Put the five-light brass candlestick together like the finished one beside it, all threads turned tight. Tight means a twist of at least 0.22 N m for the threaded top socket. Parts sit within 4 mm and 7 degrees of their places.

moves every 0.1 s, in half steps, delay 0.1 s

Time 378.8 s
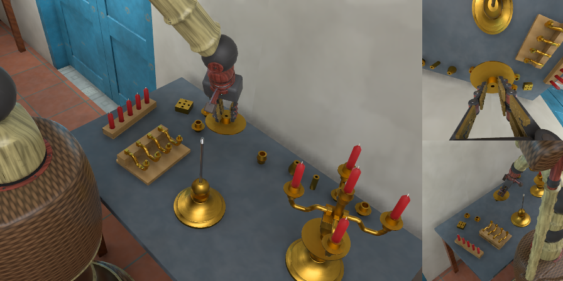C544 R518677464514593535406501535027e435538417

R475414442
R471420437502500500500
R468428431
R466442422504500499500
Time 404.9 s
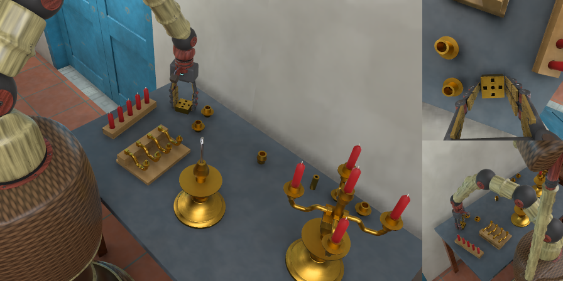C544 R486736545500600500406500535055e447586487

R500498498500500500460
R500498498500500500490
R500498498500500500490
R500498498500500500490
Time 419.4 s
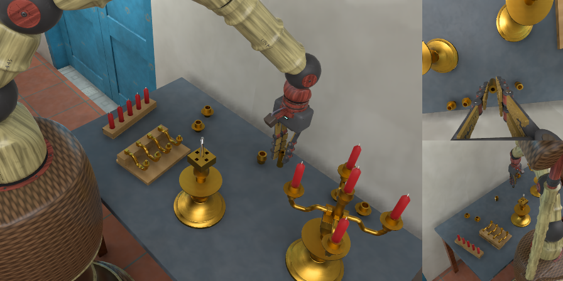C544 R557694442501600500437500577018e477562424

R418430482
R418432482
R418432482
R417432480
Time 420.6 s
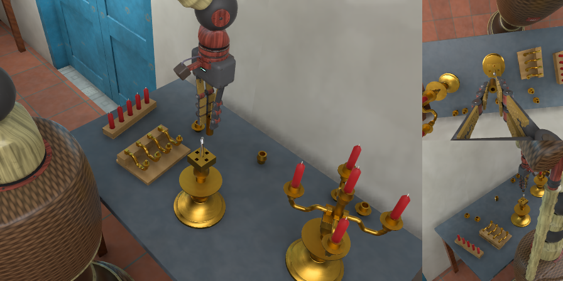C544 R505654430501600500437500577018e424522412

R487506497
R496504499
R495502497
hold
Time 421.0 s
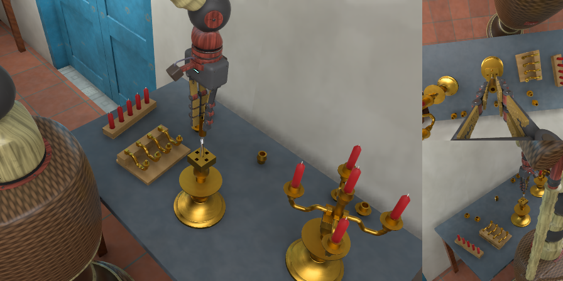C544 R502655429499600500437500577018e422521412

hold
R496496501
hold
hold
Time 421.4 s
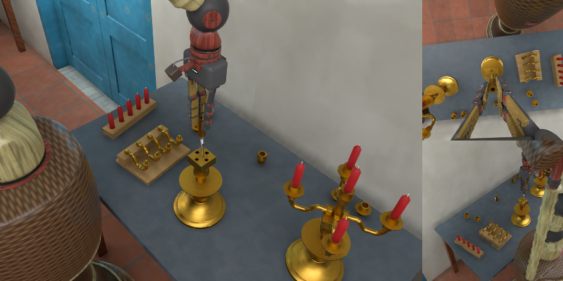C544 R502655429500600500437500577018e422521411

hold
hold
R500496498
hold
hold
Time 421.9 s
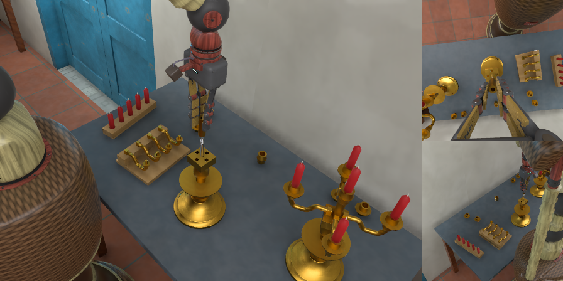C544 R502655429500600500437500577018e422521412

R498498498
hold
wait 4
R498498500
R498502500
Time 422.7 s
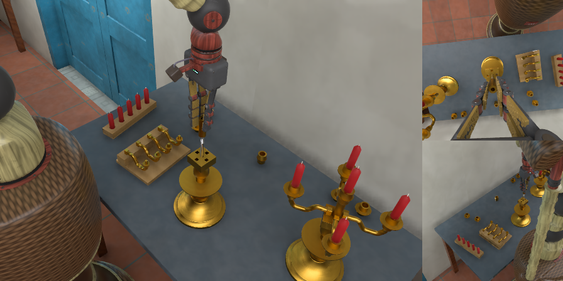C544 R502656429500600500437500577018e422521412

R500506498
R500508498
R498508498
R496508499
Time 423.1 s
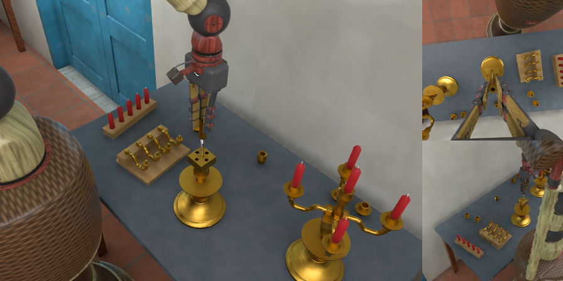C544 R502658429500600500437500577018e423522412

R496506499
R498506500
R498504500
hold
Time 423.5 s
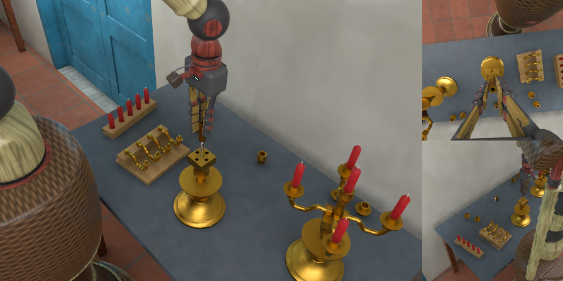C544 R502660429500600500437500577018e425522412

R498498498
hold
hold
R498522498
R498548500
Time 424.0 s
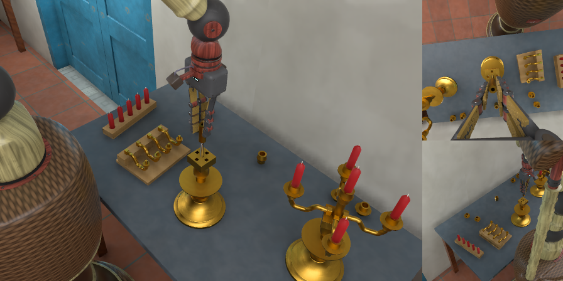C544 R502661429500600500437500577018e425522412

R498556500
R498546498
R496534499
R496520499
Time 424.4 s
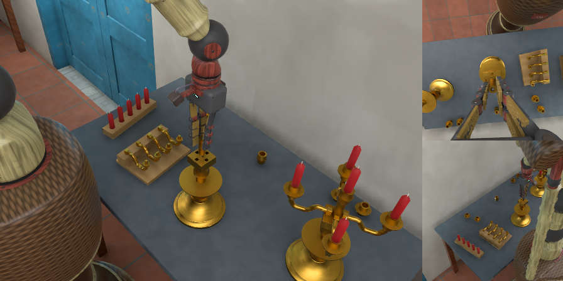C544 R502673429499600500437500577018e433527414

R496508499
hold
hold
R498498500500500500518
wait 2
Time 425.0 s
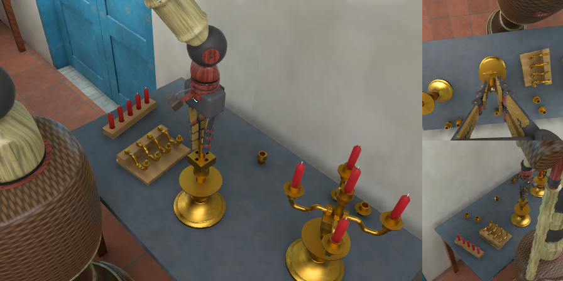C544 R502675429500600500437500577017e434528414

hold
hold
hold
hold
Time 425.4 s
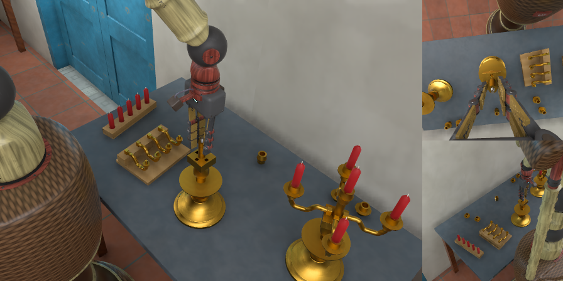C544 R502675429500600500437500577031e434528414

hold
hold
hold
R498472498
R501450504500498500500
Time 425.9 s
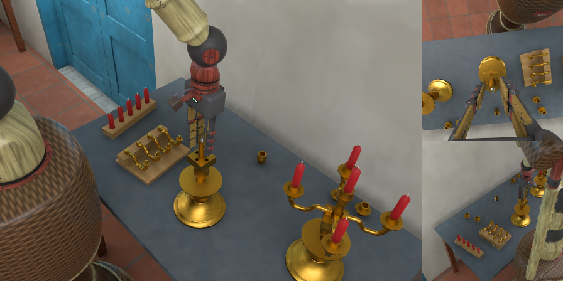C544 R502673429500600500437500577036e432527414

R518458525500490500500
R533488548498480500500
R547524561498474502500
R551550564500472502500
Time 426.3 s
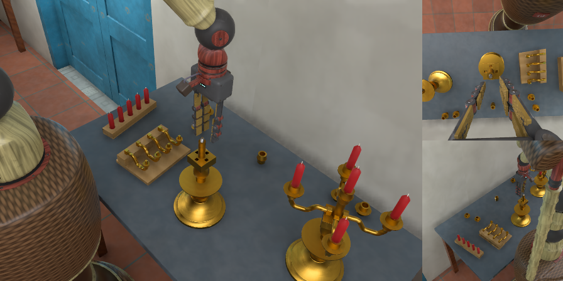C544 R509670438499600499427500569036e437528418

R553560562500470500500
R554560556500470498513
R557562551502472498500
R558564548502472498500
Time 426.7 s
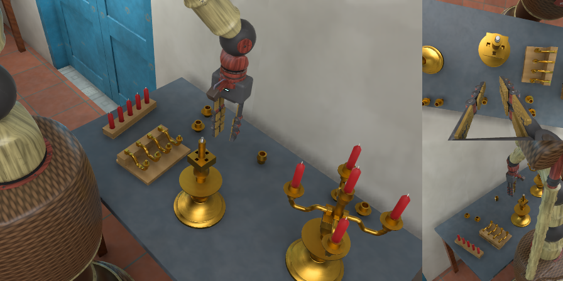C544 R522684451498600498414500551036e453540427

R562564546502470498500
R564564545503470497500
R564566547503470497500
R562564548502470498500
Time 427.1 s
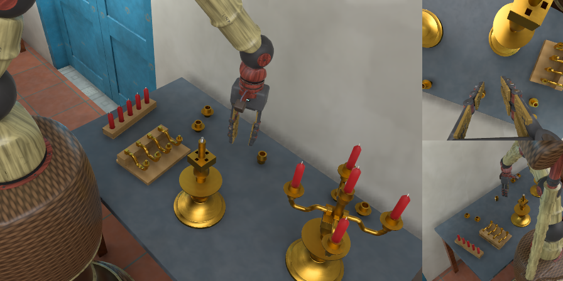C544 R534697460499600498406499534046e464551433

R560564550502470498500
R559564550503470497500
R552562550503472497500
R545560543503476497500
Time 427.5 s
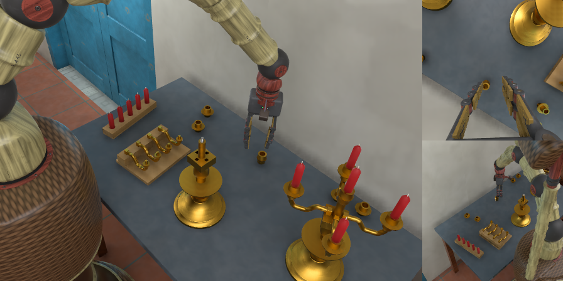C544 R548714472499600499400499509049e478573442

R529548528503484497500
R513534511
R505516503
R500508500502498498500
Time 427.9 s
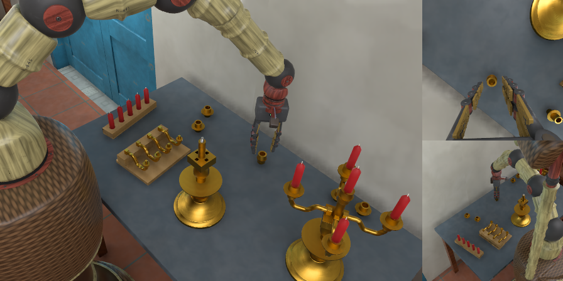C544 R553722476499600500400499502049e482582445

hold
R500500500
hold
hold
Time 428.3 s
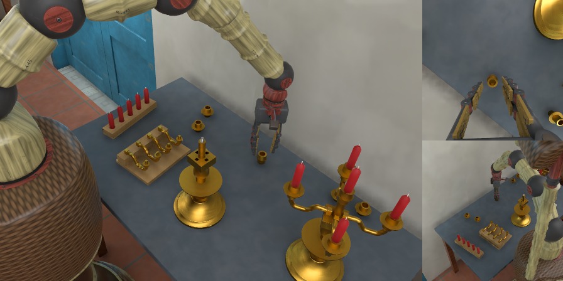C544 R553723477500600500400500501049e482583445

hold
R496496499
hold
hold
R498510498
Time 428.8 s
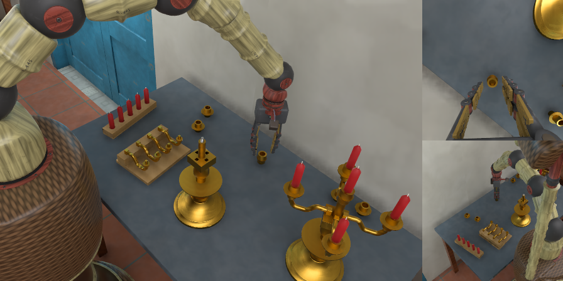C544 R553723476500600500400500501049e482582445

R498524498
R498528498
R498522500500500498460
R498510500500500498460
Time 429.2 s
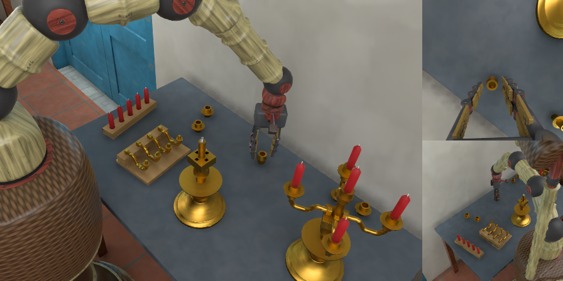C544 R553728476499600500400499501049e483586445

R496504499500500500460
R498498498
hold
R498496500500500500460
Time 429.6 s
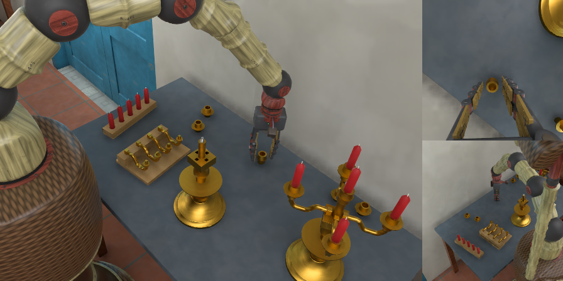C544 R553730476500600500400500501043e483587445

R498496500500500500461
hold
hold
R495472497
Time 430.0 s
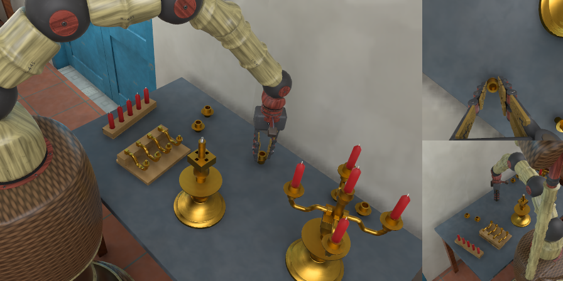C544 R553730476500600500400500501028e484587446

R492446494500498500500
R479426480502490498500
R461422466500482500500
R451420458500478500500
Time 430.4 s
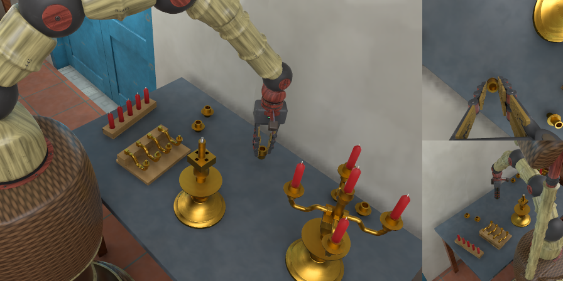C544 R550719473501600500400501496028e478574442

R449420456498476502500
R449422454498476502500
R451422454498476502500
R451422454498474502500
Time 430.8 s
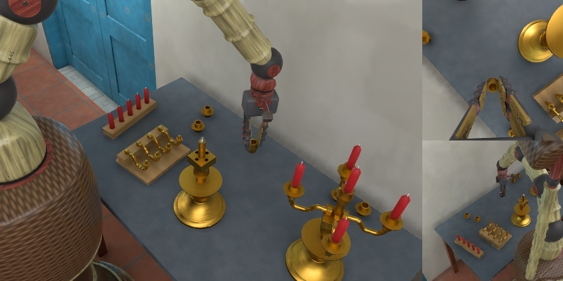C544 R541705465501600500402501481028e471561437

R449420454498474500500
R451416456498476500500
R453416457498478502500
R453418457498476502500
